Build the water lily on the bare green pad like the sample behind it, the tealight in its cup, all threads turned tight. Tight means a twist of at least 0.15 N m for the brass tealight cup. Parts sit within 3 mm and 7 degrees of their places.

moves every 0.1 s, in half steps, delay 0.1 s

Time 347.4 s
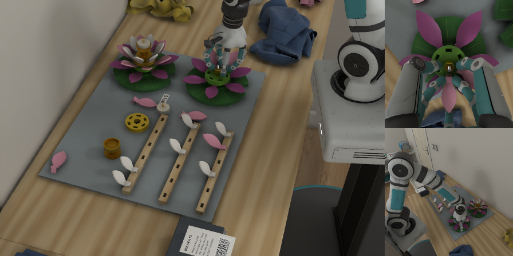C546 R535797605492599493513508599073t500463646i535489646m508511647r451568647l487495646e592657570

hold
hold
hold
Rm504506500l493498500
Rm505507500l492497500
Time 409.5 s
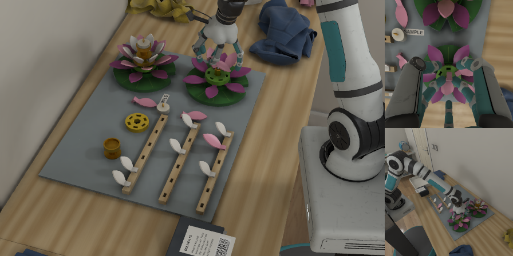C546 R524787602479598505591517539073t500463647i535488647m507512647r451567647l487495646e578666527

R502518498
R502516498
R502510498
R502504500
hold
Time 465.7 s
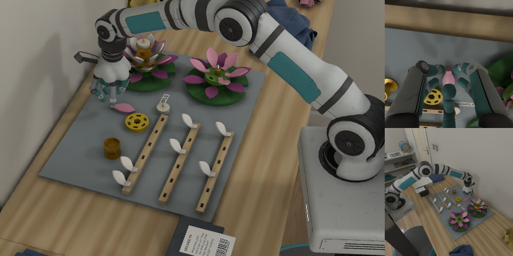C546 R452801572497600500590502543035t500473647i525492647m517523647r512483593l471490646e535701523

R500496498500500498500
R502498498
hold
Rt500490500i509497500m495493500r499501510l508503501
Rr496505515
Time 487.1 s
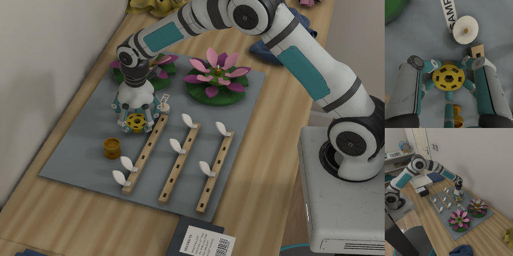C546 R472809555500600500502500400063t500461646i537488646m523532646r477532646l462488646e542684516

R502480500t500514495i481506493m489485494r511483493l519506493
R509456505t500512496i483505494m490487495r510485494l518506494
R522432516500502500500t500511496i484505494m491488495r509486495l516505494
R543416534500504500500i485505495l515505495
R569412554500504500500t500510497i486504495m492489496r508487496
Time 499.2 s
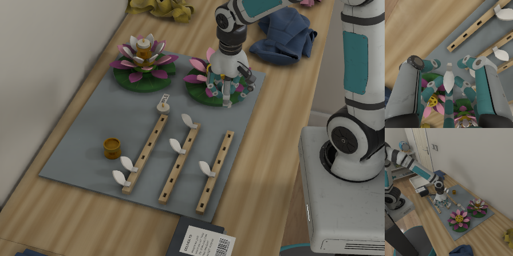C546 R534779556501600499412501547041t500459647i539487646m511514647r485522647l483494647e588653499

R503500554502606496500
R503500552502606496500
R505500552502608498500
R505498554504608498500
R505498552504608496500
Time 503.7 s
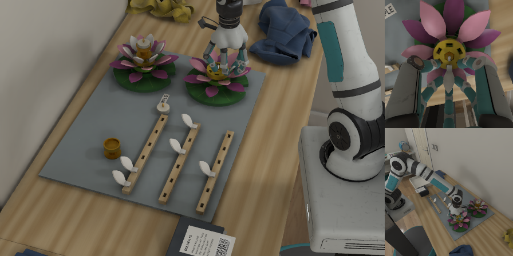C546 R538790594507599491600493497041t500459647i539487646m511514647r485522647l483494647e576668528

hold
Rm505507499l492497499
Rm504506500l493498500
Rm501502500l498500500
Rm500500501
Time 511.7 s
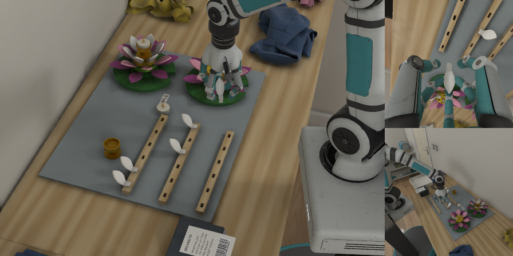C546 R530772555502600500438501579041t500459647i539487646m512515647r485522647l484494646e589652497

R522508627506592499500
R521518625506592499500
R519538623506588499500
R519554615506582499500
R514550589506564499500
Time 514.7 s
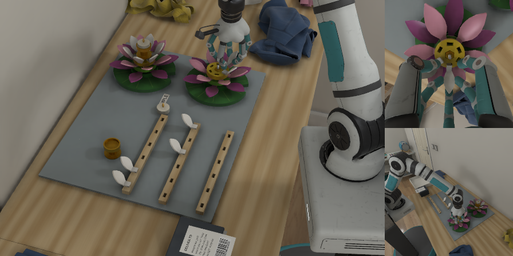C546 R539788604507600504552493585041t500459647i539487646m512515647r485522647l484494646e577668529

R500506498
R502504498
R502502498
hold
hold
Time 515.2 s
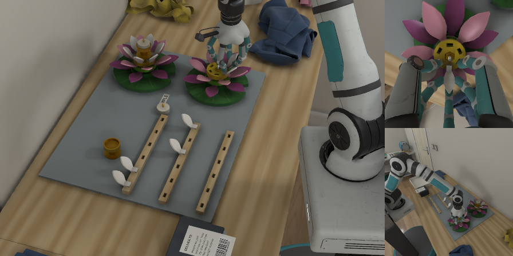C546 R539790604507600504552493585041t500459647i539487646m512515647r485522647l484494646e576668529

hold
Rm505507499r494508500l492497499
hold
hold
Rm504506501l492497501
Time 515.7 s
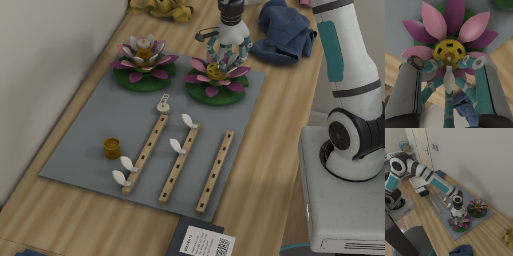C546 R539790604507600504552493585048t500459647i539487646m514518646r481526647l480493645e576668529

Rm501502501l496500501
Rm499500501l499501501
Rl501501501
hold
hold
R500488498
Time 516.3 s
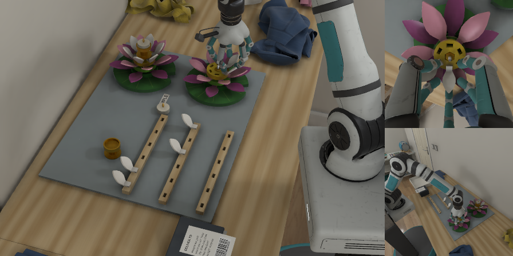C546 R539790604507600504552493585053t500459647i539487646m516522647r479530647l475492646e576668529

R500474496500498500500
R495458486498486500500
R488450475496470498500
R476462454496442498500
R464482435494416501500
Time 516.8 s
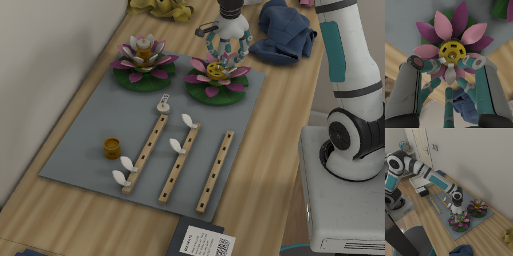C546 R537781600507600503536494593053t500459647i539487646m516522647r479530647l475492646e578664523

R459494425492402501500
R459496421492396501500
R458498419494392501500
R456498420494392501500
R456498420494394501500
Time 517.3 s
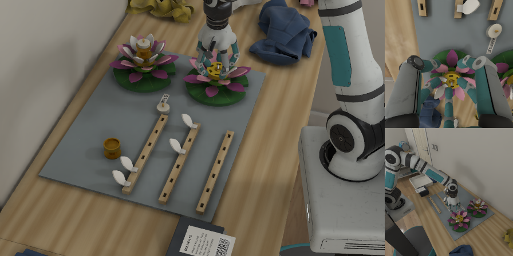C546 R525780579504600503444500583053t500459647i539487646m516522647r479530647l475492646e577659512

R458502419494394503500
R459514421494392503500
R459530423496394502500
R464552431496408502500
R473564444498426502500
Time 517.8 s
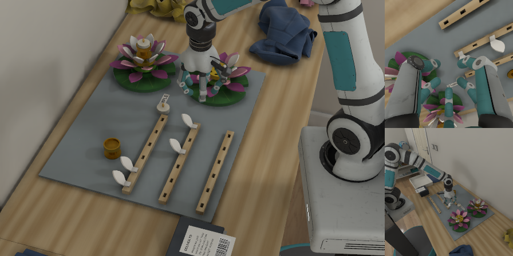C546 R514783559501600501400501507053t500459647i539487646m516522647r479530647l475492646e575658507

R483554467498454502500
R493534485498478502500
R500516496
R502504500500498500500
hold
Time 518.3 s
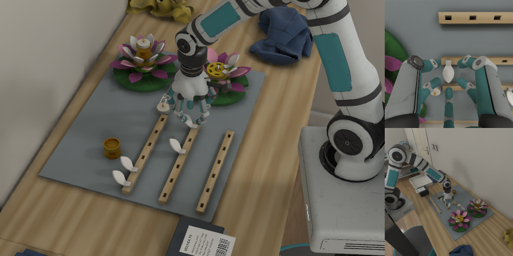C546 R509796551500600500405500468053t500459647i539487646m516522647r479530647l475492646e568661508

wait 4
R504498502
hold
hold
hold
R500508498
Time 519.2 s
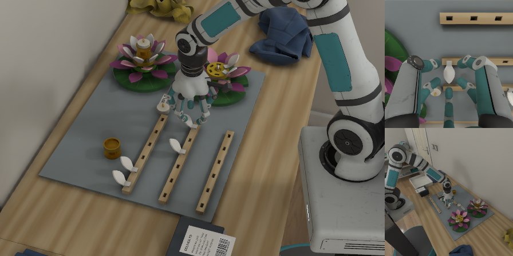C546 R510796551500600500405500468053t500459647i539487646m516522647r479530647l475492646e568661508

R500520498
R500526500
R502524500
R502518500
R502512500
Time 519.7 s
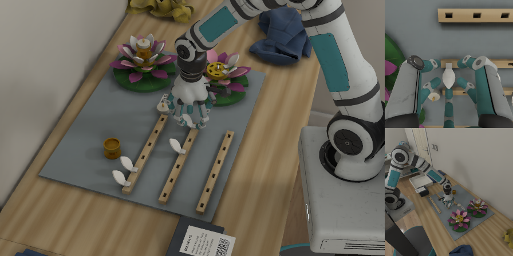C546 R509801551500600500405500468053t500459647i539487646m516522647r479530647l475492646e565663510

R502506500
R502502500
hold
hold
hold
Rm495493500r506492500l508503500
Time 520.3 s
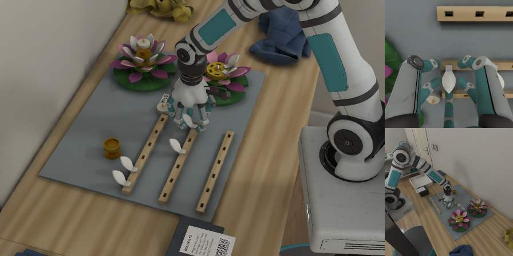C546 R509803551500600500405500468053t500459647i539487646m516522647r479530647l475492646e564664511

hold
hold
Rm496494498l506502499
R502500500502500500500m494492496l509504497
Rm492490494l512505496
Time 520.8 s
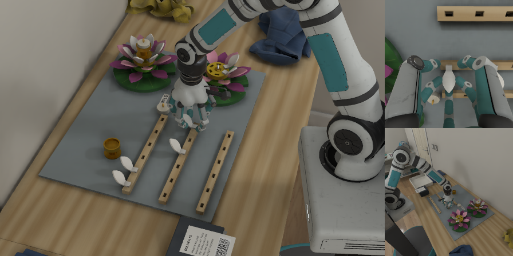C546 R509803551500600501405500468043t500459647i539487646m513517648r484522647l480493648e564664511

Rm490489493l513506494
Rm488488491l514507493
Rm487488491l513508492
hold
hold
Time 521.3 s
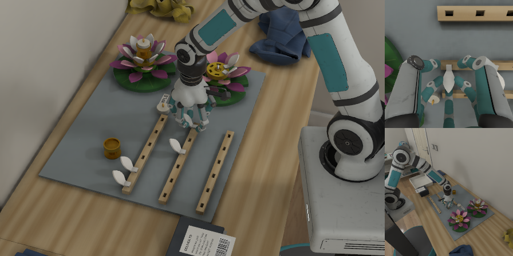C546 R509803551500600501405501468041t500459647i539487646m512514646r485522647l483493647e564664511

hold
R502486500
R502470500
R502444504500502502500
R507422511500508500500
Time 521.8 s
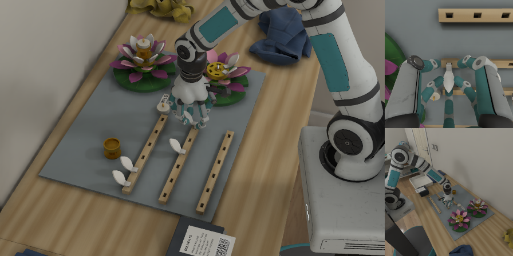C546 R509797552500600501405500468041t500459647i539487646m511514646r485522647l483494647e568662509

R515410537500526500500
R524412564500546500500
R534430591502566500500
R542450611504580500500
R547474618504584500500
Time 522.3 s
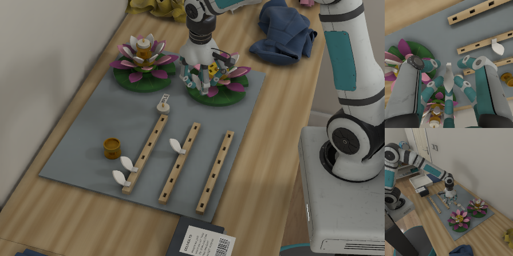C546 R516777568500600502400500509041t500459647i539487646m511514646r485522647l483494647e576658507

R547492618504584502500
R545502618504584502500
R543506615504582502500
R539522599504570502500
R531538577504556502500
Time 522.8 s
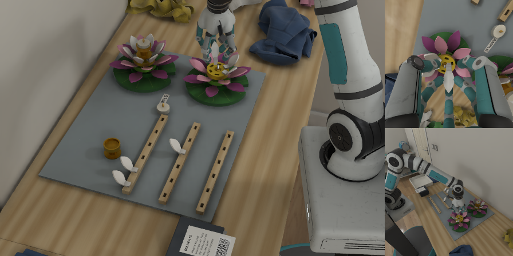C546 R528777600501600504436498577041t500459647i539487646m511514646r485522647l483494647e576664522

R518538545504534502500
R508528517504514502500
R502512502502504500500
R502502498
hold
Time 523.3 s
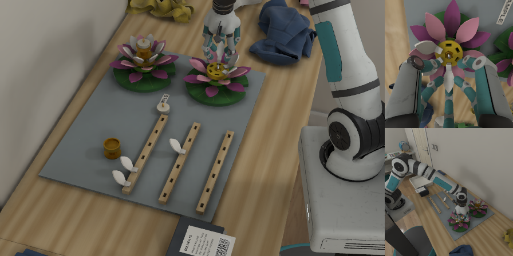C546 R531784609502600505455496589041t500459647i539487646m511514646r485522647l483494647e575670531

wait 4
R500498496
hold
hold
hold
R502500498506500497500
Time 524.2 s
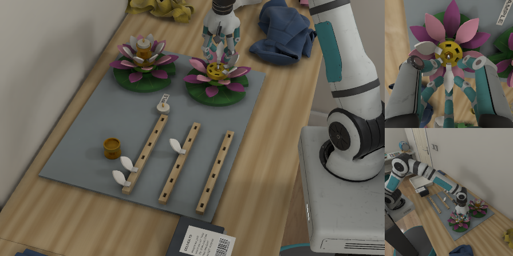C546 R531784609502600505454496589041t500459647i539487646m511514646r485522647l483494647e575670530

R502502500510500495500
R500504500
R500504502
R502504504
R504506504
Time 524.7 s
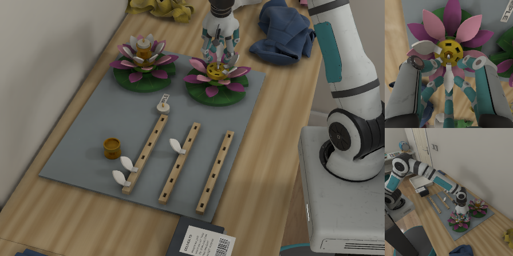C546 R531786610504599509454494589041t500459647i539487646m511514646r485522647l483494647e574670530

R502506502
R502504500
hold
hold
hold
R502502498
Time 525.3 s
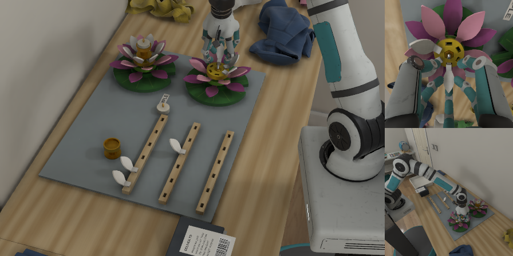C546 R531787610504599509454494589041t500459647i539487646m511514646r485522647l483494647e574670531

R502508498
R502508498
R500504498
R500502498
R502502498
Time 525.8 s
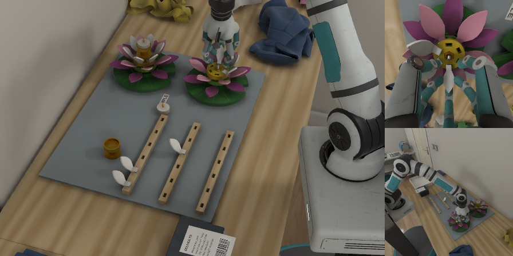C546 R531789610504599509454494589041t500459647i539487646m511514646r485522647l483494647e573671531

hold
hold
hold
Rm505507499r494508500l492497500
hold
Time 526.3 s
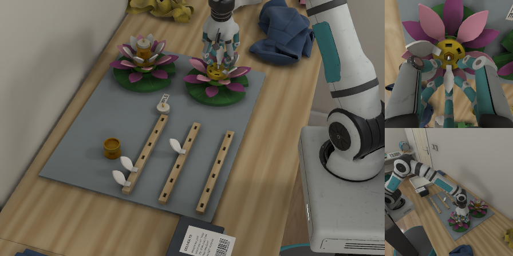C546 R531790610504599509454494589042t500459647i539487646m512514646r484523647l482493647e573671532

Rl492497499
Rm505507501l493498500
Rm502503501l498500500
Rm500501501
hold
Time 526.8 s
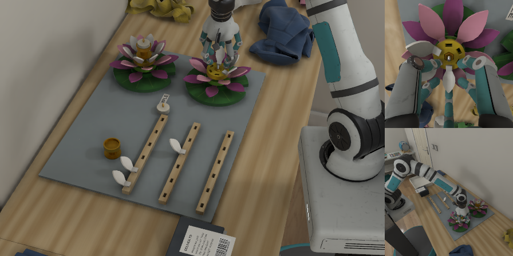C546 R531790610504599509454494589054t500459647i539487646m517522646r479530647l474491647e573671532

Rl501501500
Rm499499500
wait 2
R500486498
R499470494
R494446480500492500500
R488432461498482498500
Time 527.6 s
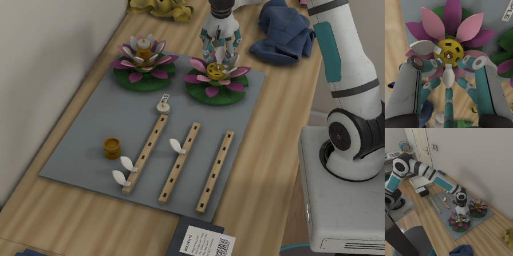C546 R530784608504599509452494588053t500459647i539487646m516521646r479530647l475492647e574668529

R478436430496468498500
R469456402496454498500
R464476389496446496500
R461492381494442497500
R459498379492440499500
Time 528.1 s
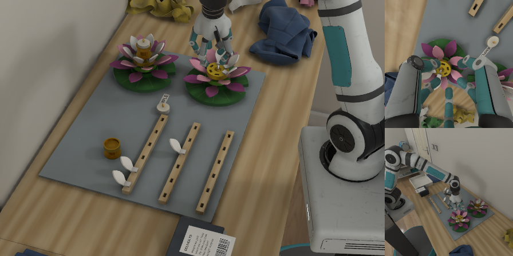C546 R521773583503600507420498560053t500459647i539487646m516521646r479530647l475492647e577659512

R459500379492440499500
R461506379494442499500
R461514379494442501500
R459536381494440501500
R461560383494442501500
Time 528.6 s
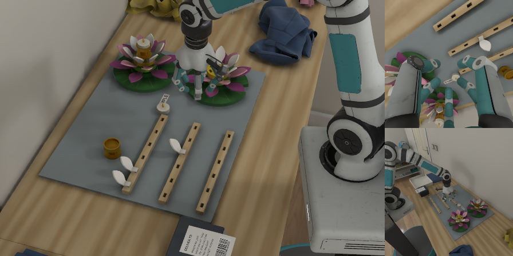C546 R510778549501600503400501507053t500459647i539487646m516521646r479530647l475492647e577656501

R462576389494446501500
R467578401494450503500
R478560430496464502500
R488538461498480502500
R497518484
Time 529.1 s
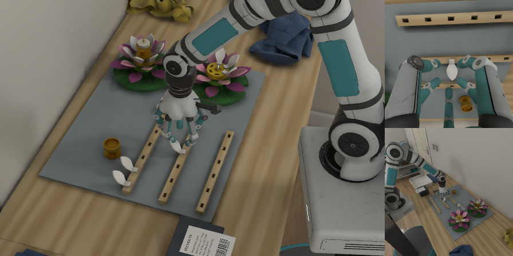C546 R502795527500600501405500468053t500459647i539487646m516521646r479530647l475492647e567659498

hold
R502498502498500500500
hold
hold
hold
hold
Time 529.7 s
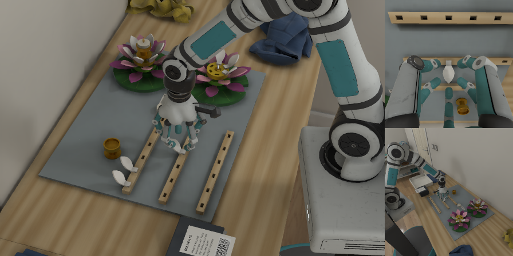C546 R502795526500600500405500467053t500459647i539487646m516521646r479530647l475492647e567659498

R502500502
hold
hold
R502498502
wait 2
R502510500
R500520500
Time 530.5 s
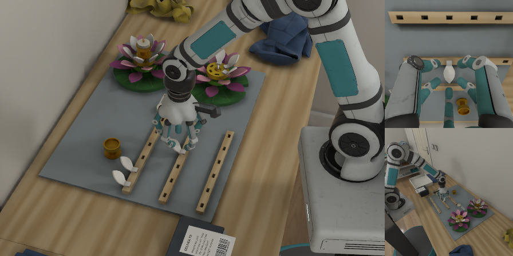C546 R502797527500600500405500468053t500459647i539487646m516521646r479530647l475492647e566660499

R500524500
R502522500
R502518500
R502512500
R502508500502502500500
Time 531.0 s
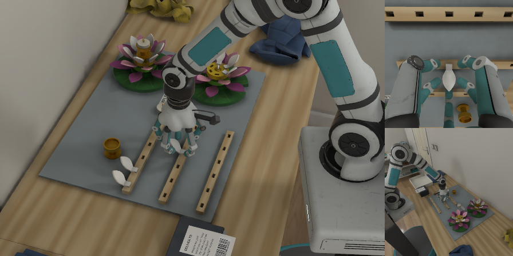C546 R502802527500600500405500468053t500459647i539487646m516521646r479530647l475492647e563662500

hold
R502500500500500500500
hold
hold
Rm495494500r506492500l508503500
hold
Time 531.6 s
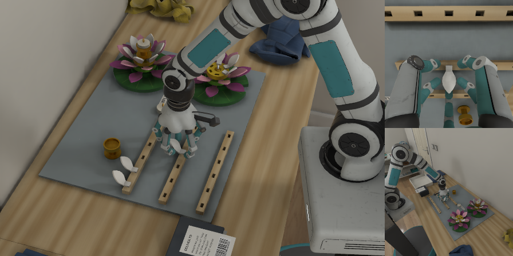C546 R502803527500600500405500468052t500459647i539487646m515520646r480529647l476492647e562662500

Rl507502500
Rm495495499l507502499
Rm493492498l509503497
Rm492492498l512504496
Rm491491496l514505493
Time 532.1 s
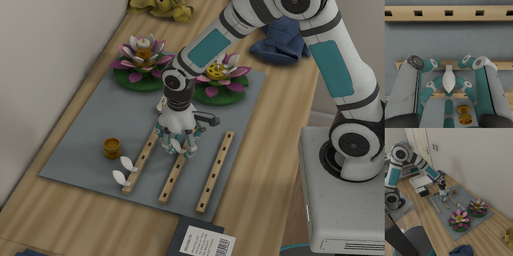C546 R502803527500600500405500468043t500459647i539487646m513516649r485522647l481493648e562662500

Rm489489493l515506492
Rm490491493l513507492
hold
hold
R502488500
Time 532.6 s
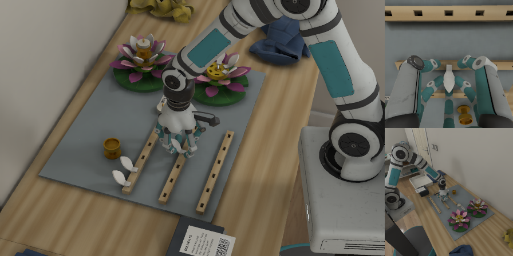C546 R502803527500600500405500468042t500459647i539487646m512515648r485522647l484493647e562662500

R502470502
R503444506
R505424514500502500500
R511416537500506500500
R518418567500508502500
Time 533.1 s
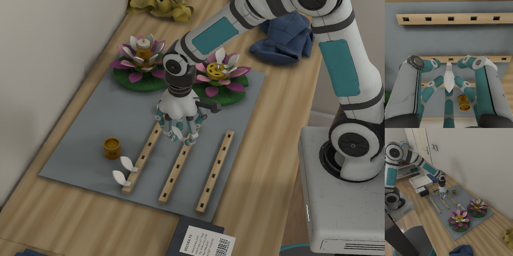C546 R503787530500600500405500470042t500459647i539487646m512515648r485522647l484493647e572657498

R525440596500512502500
R533464616502516502500
R533484623502516502500
R533494623502516502500
R533500623502516502500
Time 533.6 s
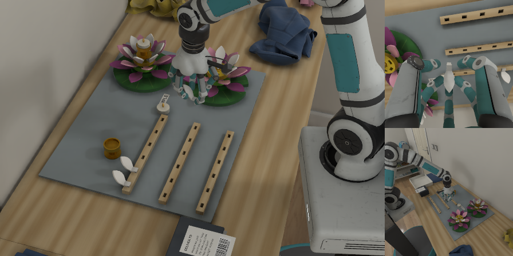C546 R511778561498600501401498483042t500459647i539487646m512515648r485522647l484493647e576657506

R533500623502516502500
R533500623502516502500
R535502621502516502500
R532512614502514502500
R530524604504514502500
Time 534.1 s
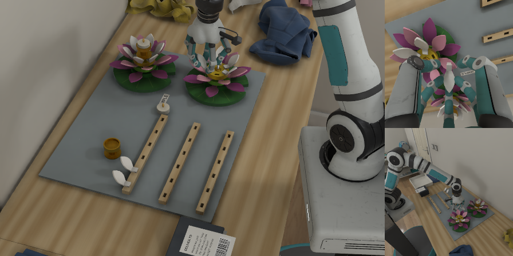C546 R520779594496600502400496498042t500459647i539487646m512515648r485522647l484493647e574665522

R521526574504510502500
R512522543502506502500
R506510518
R502502504
hold
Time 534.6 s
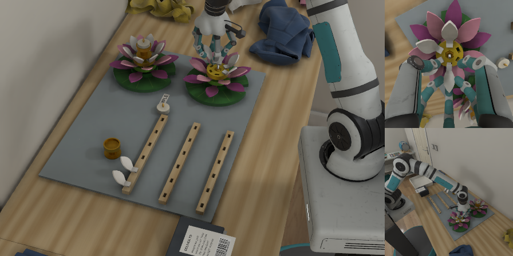C546 R523784606495600503400495503042t500459647i539487646m512515648r485522647l484493647e573670530

hold
hold
hold
R500496496
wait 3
R502504498501500506500
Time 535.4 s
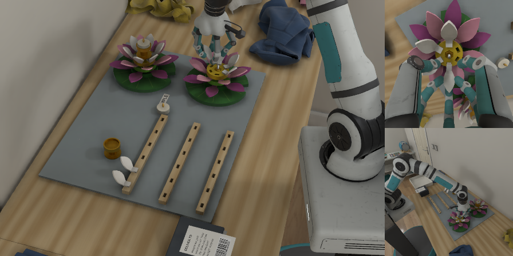C546 R523784606495600503400495503042t500459647i539487646m512515648r485522647l484493647e573670530

R502508500501498510500
R502508502
R498508502
R498508500
R500504498
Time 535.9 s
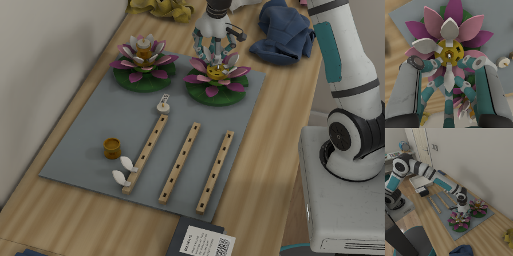C546 R522787606491600504400491502042t500459647i539487646m512515648r485522647l484493647e574670531

R502500498
hold
hold
R502502498
R502506498
R502508498
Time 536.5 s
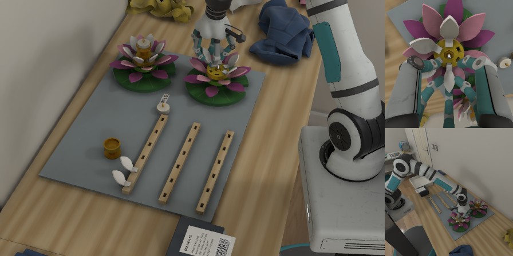C546 R522788606491600504400491502042t500459647i539487646m512515648r485522647l484493647e573671531

R502506498
R502504498
R502502498
hold
hold
